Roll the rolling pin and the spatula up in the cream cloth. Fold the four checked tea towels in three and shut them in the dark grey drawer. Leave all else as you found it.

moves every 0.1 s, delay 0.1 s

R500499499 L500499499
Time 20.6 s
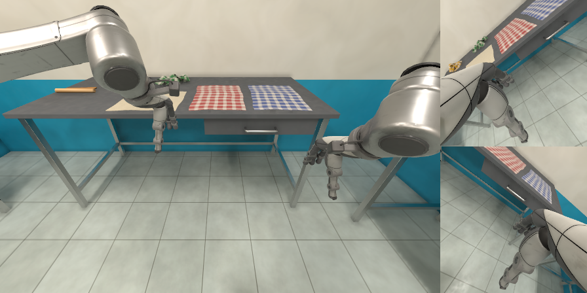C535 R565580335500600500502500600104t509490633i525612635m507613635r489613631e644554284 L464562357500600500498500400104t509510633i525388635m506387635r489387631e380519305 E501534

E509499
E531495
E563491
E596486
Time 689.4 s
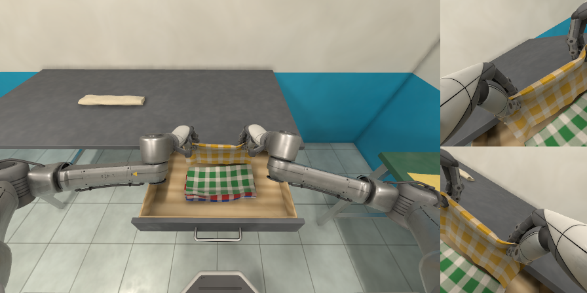C549 R524633372475594523478472593000t517542634i526558635m507559635r489551630e620602294 L474633372523594524484528405000t517457633i524441636m507441635r488448630e377587299 E500548

R500516495498500500500t502524490 L500515495498500500500t502478490
R501512492498500500500t502524490 L500512492498500500500t502478490e501503499
R501511490498500500500t502524490 L500511490498500500500t502478490
R501512488497500500500t502524490e502501496 L500512488497500500500t502478490
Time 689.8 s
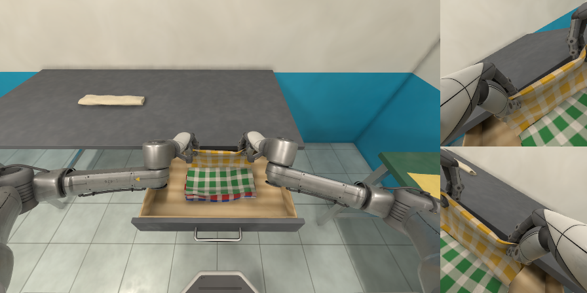C549 R524640370475595519478475594000t517542634i526558635m507559635r489551630e619605292 L474640370524595521484525405000t517457633i524441636m507441635r488448630e378591298 E500548

R501512486497500500500t502524490 L500513485496500500500t502478491
R501512484497500500500t502524490 L500513483496500500500t502478491
R501513482496500500500t502524490 L501513482497500500500t502478490
R501514481496500500500t502524490 L501514482497500500500t502478490
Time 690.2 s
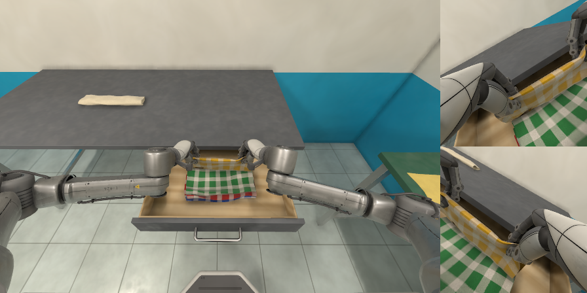C549 R524646364475596515478479595000t517542634i526558635m507559635r489551630e620607289 L475646363524596516484520403000t517457633i524440636m507441635r488448630e377593296 E500548

R501515482497500500500t502524490 L500515482496500500500t502478490
R500516482497500500500t502524490 L500515482496500500500t502478490
R500515482497500499500t502524490 L500514482497500500500t502478491e499506494
R501514483497500499500t502524490 L500513483498500500500t502478491e499506494
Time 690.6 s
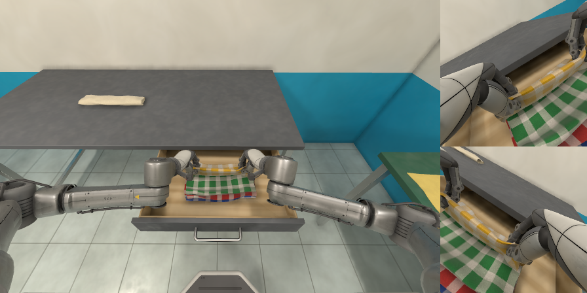C548 R524653356475596510478484596000t517542634i526558635m507559635r489551630e620610284 L475653356524596511484515402000t517457633i524441636m507441635r488448630e377597292 E500548

R501512484498500500500t502524490 L500513484498500500500t502478490e500507493
R501512484498500500500t502524490 L501512485t502478490e500508493
R501510486t502524490 L501510486499500500500t502478490
R501509488498500500500t502524490 L500509488498500500500t502478490
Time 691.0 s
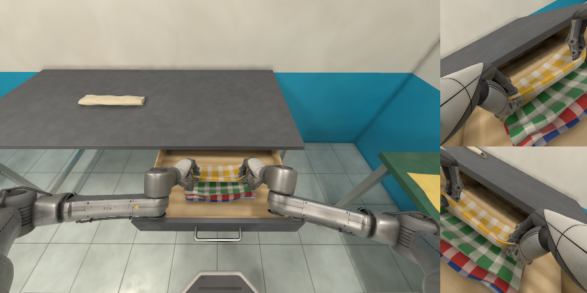C548 R525658350476597507478487597000t517542634i526558635m507559635r489551630e621613280 L475658349524597509484513402000t517457633i524441636m507441635r489448630e377600289 E500548

R500506491t502524490 L500506491t502478490
Rt502524490 L500503495499500500500t502478491
Rt502524490 Lt502478491
Rt502524490 Lt502478490
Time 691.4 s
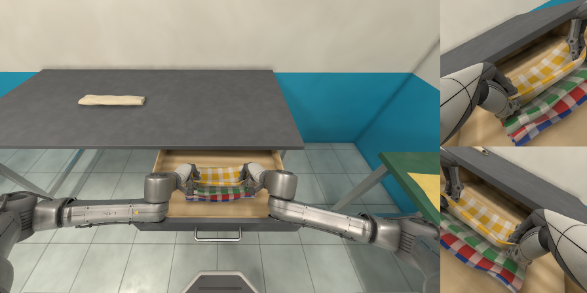C548 R525661347475597506478489597000t517542634i526558635m507559635r489551630e621614277 L475661346524597507485511402000t517457633i524441636m507441635r489448630e377602287 E500548

Rt502524490 Lt502478490
Rt502524490 Lt502478490
Rt502523490 Lt502479491i498516494
Rt501516494i497491496m500495497r500504501 Lt501486495i499511496m499505498r500497501
R500499498t500504499i499499499m500500499r500509501 L500498498t500497499i500502498m499500499r500492501
R501498497t499494501i500507500m500506500r500509500 L500497497t499507501i500494500m499494500r500487501
R501497497t499497501i500503500m499503500r500507501 Lt499504501i500498500m500497500r500493501
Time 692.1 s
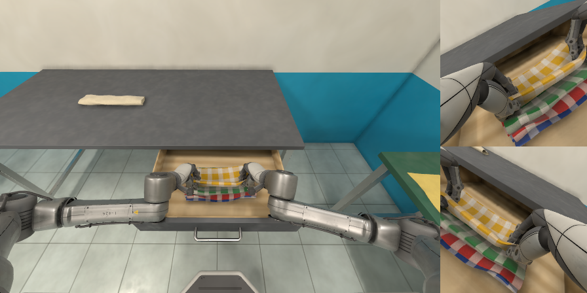C548 R525661347476597505478489597002t517542634i525559635m507560635r489557631e621614277 L475660346524597507485511402001t517457633i525440635m507440635r488443631e377602287 E500548

R500497497t499493500i500506500m500505500r500508501 L500498497t499507501i500495500m500495500r500494501
Rt500498500i500502500m500502500r500505501e502496503 L500497497i500498500m500498500
R500498497t499495500i500505500m500505500r500506500 L500497497t499505500i500495500m500495500r500494500
R500497497t500498500i500502500m500502500r500502500 L500497497t500501500i500498500m500498500r500498500
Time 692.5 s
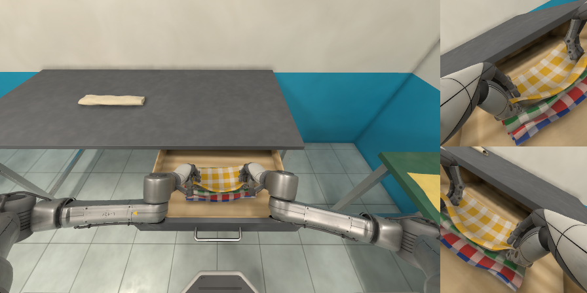C548 R525660346476597506478489597013t516536634i525565635m507565635r489565631e622614277 L475660345524597507485511402013t516464634i525435635m507435635r488435632e376602287 E500548

R500497497t499495500i500504500m500504500r500505500 L500498497t499504500i500496500m500496500r500496500
R500497497t500498500i500502500m500502500r500502500 L500497497t500502500i500498500m500498500r500499500
R500497497t499496500i500504500m500505500r500504500 L500497497t499505500i500495500m500495500r500495500
R500497497t500498500i500502500m500502500r500502500 L500497497t500501500i500498500m500498500r500498500
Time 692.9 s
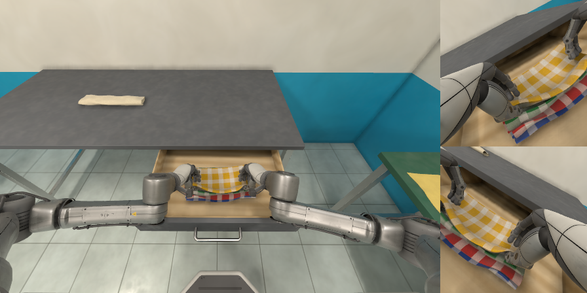C548 R525659345475597505478489597021t515532634i525569635m507569635r489570631e622613277 L475659344524597507485511402021t516468634i525431635m507431635r488431632e376602286 E500548

R500496497t499495500i500505500m500504500r500505500 L500497497t499504500i500496500m500496500r500496500
R500496497t500498500i500502500m500501500r500502500 L500496497t500502500i500498500m500499500r500498500
R500494497t499496500i500504500m500505500r500504500 L500494497501500500500t499505500i500495500m500496500r500495500
R500493497501499500500t500498500i500501500m500502500r500501500 L500492497t500502500i500499500m500499500r500499500
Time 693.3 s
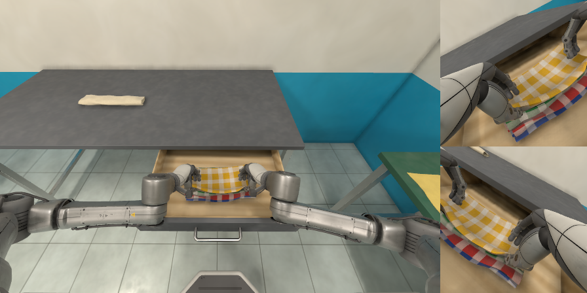C548 R525658344476597505478489597029t515528634i525573635m507573635r489574631e623613277 L475658343524597507485511402028t515471634i525427635m507427635r488426632e376601286 E500548

R500491497502499500500t499495500i500505500m500505500r500504500 L500491497502500500500t499504500i500496500m500496500r500496500
R500489497502500500500t500498500i500502500m500501500r500502500 L500489497t500501500i500499500m500498500r500499500
R500487497t499496500i500504500m500504500r500505500 L500488497501500500500t499504500i500496500m500495500r500496500
R500486498502500500500t500499500i500501500m500502500r500502500 L500486499502500500500t500502500i500499500m500499500r500499500e498493505
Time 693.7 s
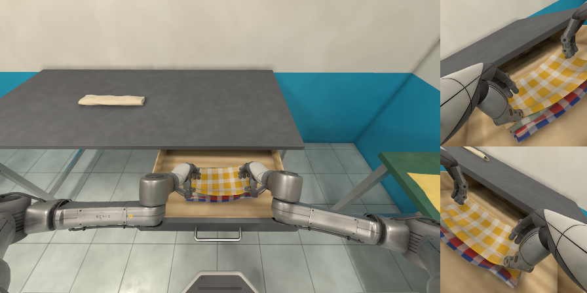C548 R525654343475597508477487596037t514524634i525577635m507577635r489578631e624612277 L475654342524597509485513402035t514475634i525424635m507424635r488423632e375601286 E500548

R500483501503500500500t499496500i500505500m500505500r500504500 L501482502503500500500t499504500i500496500m500496500r500496500
R500479504504500500500t500498500i500502500m500501500r500501500 L501478504504500500500t500501500i500499500m500499500r500499500
R500475507505500500500t499495500i500504500m500504500r500504500 L500476507505500500500t499504500i500496500m500496500r500496500
R499475508505500500500t500498500i500501500m500501500r500501500 L499476508505500500500t500502500i500499500m500499500r500499500
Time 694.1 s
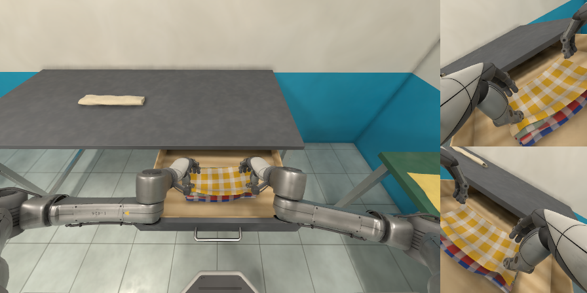C548 R525646344475596512477482596044t514521634i525581635m507581635r489581631e624610278 L475646344524596514485518403042t514478634i525420635m507420635r488420632e374598287 E500548

R500479508505500500500t499496500i500504500m500504500r500504500e501492509 L499478507505500501500t499504500i500496500m500496500r500496500
R500484506504500500500t499494500i500507500m500507500r500507500 L500484505504500501500t499507500i500493500m500493500r500493500
R500491502t499491500i500510500m500510500r500510500 L501491503t499509500i500490500m500490500r500490500
R500497500501500501500t498489499i500510500m500510500r500511500 Lt498511500i500489500m500490500r500489500
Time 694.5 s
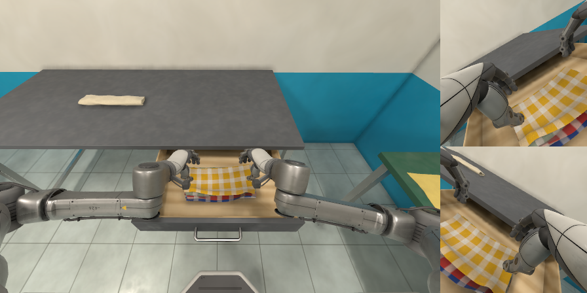C548 R525638348475595518477476594056t513515634i525587635m507587635r489588632e625608281 L475638347523595520484524404055t513484634i525414636m507414635r488413632e373595289 E500548

Ri500507500m500507500 L500499499t499508500i500492500m500492500r500492500
Rt499496500
hold
B498499500
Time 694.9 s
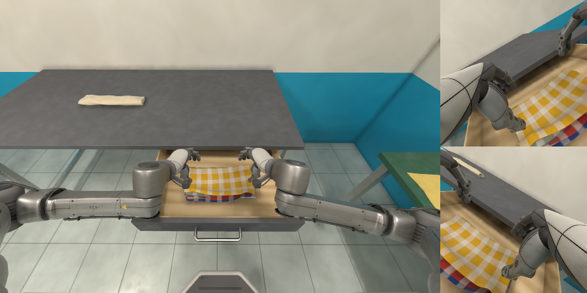C548 R525638348475595519478475594074t511506634i525596635m507596635r489597632e625608281 L475638347523595520484524404073t511493634i525404636m507404635r488404632e373595290 E500548

B491493500
R500499498 B479484500
L502498497501500500500 B467475500
L504496495 B459470499
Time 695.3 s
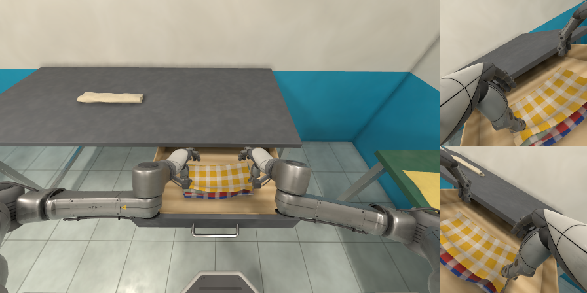C549 R526638347475595518478476594074t511506634i525596635m507596635r489597632e625608281 L476638346524595520484524404074t511494634i525404636m507404635r488404632e373595290 E500548

B457469499
L500500500 B461471499
B469477500
B482486500
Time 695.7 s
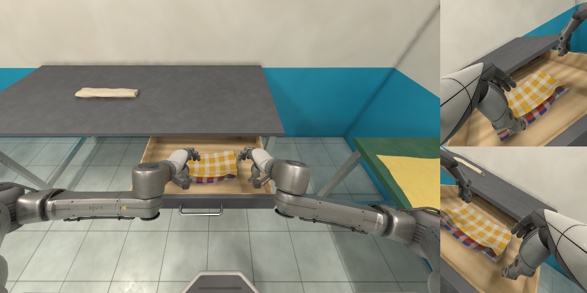C548 R525637349474595519478475594074t511506634i525596635m507596635r489597632e623608284 L475637348523595521484525404074t511494634i525404636m507404635r488404632e371595292 E500548

hold
hold
hold
hold
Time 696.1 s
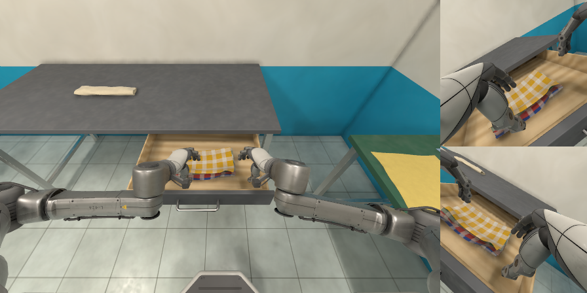C549 R525638348475595518478476594074t511506634i525596635m507596635r489597632e625608281 L475638348523595520485524404074t511494634i525404636m507404635r488404632e374595289 E500548

hold
hold
hold
hold
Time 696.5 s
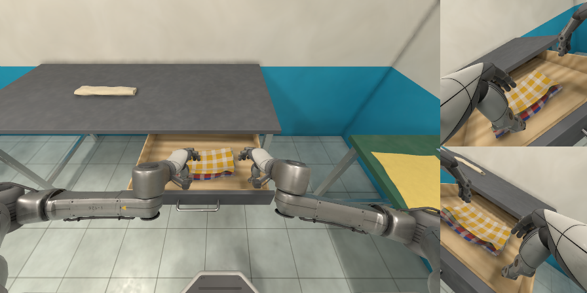C548 R525638348475595519478475594074t511506634i525596635m507596635r489597632e625608281 L475638347523595521484525404074t511494634i525404636m507404635r488404632e373595290 E500548

hold
hold
L503500489505497502500t500499500i500502500m500502500r500502500
L505500479509493505500t500497500i499502500r500504500
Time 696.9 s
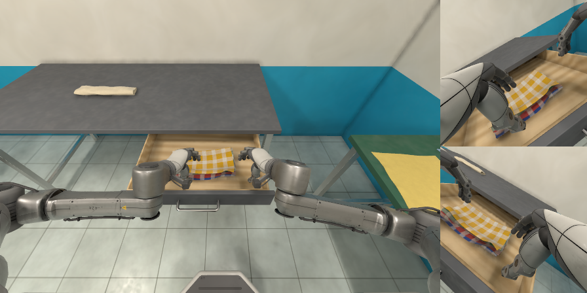C548 R525638348475595519478476594074t511506634i525596635m507596635r489597632e625608281 L475638347523595522485525404074t511494634i525404636m507404635r488404632e373595289 E500548

L508501470511492506500t501482499i499510500m500506500r500504500
L509501466511492505500t500499500i500502500m500502500r500501500e525535490
L509501463511491505500t500501500i500503500m500504500r500503500e527536489
L509502462511492506500t500502500i500502500m500505500r500505500e530536487
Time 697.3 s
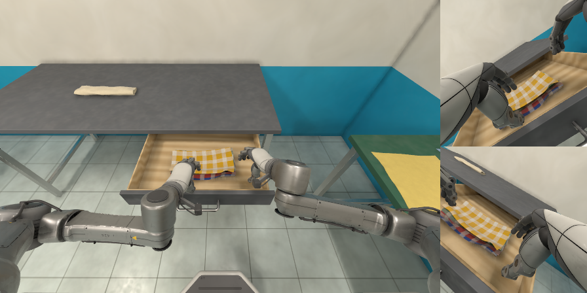C548 R525638348475595519478476594074t511506634i525596635m507596635r489597632e625608281 L478638335513591539494539408061t513486634i525410636m507408635r488407632e381609285 E500548

L508503465511492506500i500504500
L506503468510492505500t501497500i500505500m500505500r500505500e528533478
L504506472509495503500t500499500i500501500m500501500e518528469
L501509476509498502500t501489498i500506499m500504499r500504500e506520465
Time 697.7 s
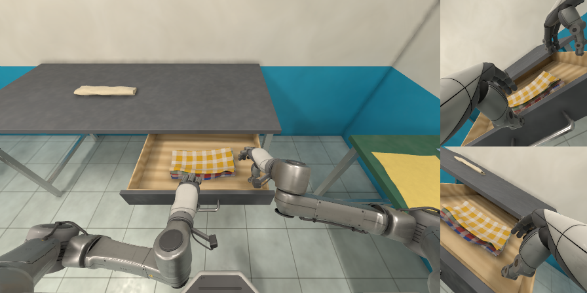C548 R525638348475595519478476594074t511506634i525596635m507596635r489597632e625608281 L480638322501585553501553415055t513486634i525415636m507414635r488414632e393624278 E500548

L500515478508499501500t500499500i500502500m500502500r500502500
L500520479508500500500t500499500i500504500m500504500r500504500
L500523481508500500500t500499500i500501500m500500501
L499524483508500500500t501488498i500506499m500502499r500504499
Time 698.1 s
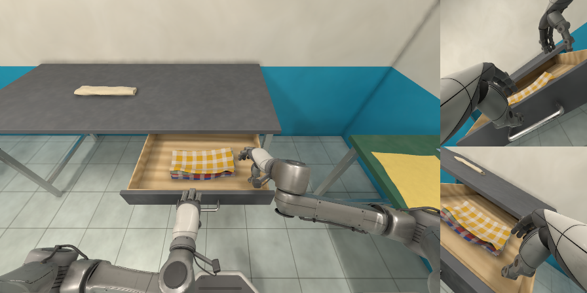C548 R525638348475595519478476594074t511506634i525596635m507596635r489597632e625608281 L481645313499577564501564423048t513482634i525418635m507418635r488418632e395630265 E500548

L500523486508501500500t500499500i500501500m500501500e499502491
L500521492507501500500t500500501i500502500m500504500r500502500e500501497
L499520499505500500500t500498500i500501500m500501500e502501499
L499519505503500500500t501487498i500507499m500503499r500501500e502501501
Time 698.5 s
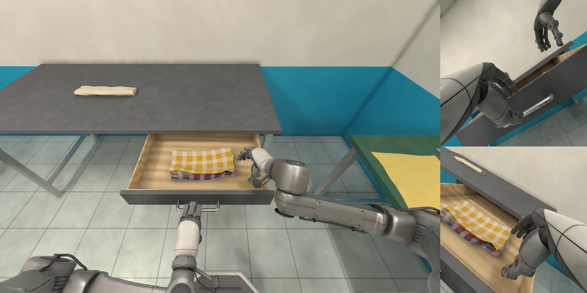C548 R525638348475595519478476594074t511506634i525596635m507596635r489597632e625608281 L481655309500569572500572431041t514478634i525421635m507420635r488421631e394631261 E500548

L500518511502500500500t500499500i500501500m500502500e503500505
L500518516502500500500t500497500i500502500m500502500r500501500e503499508
L500516517t499506501i500498501m500501501e503499508
L499514516502500500500t499503501r500501500e503500508
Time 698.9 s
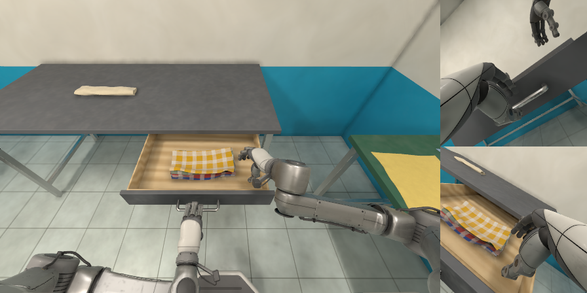C548 R525638348475595519478476594074t511506634i525596635m507596635r489597632e625608281 L480663315499566575500575434032t515472633i525425635m507422635r488422631e396632262 E500548

L499510513502500500500m500501500e503500507
L500507509502500500500
L500503504
hold
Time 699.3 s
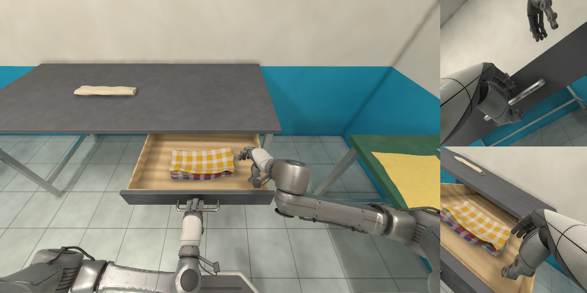C548 R525638348475595519478476594074t511506634i525596635m507596635r489597632e625608281 L480667320499564577500577436036t514475634i525423636m507423635r488422631e397632265 E500548

hold
Lt501496500i500504500m500503500r500503500
Lt501494499i500503499m500501500r500504500
Lt501484496i499508498m500504499
Lt500499500i500501500m500502500
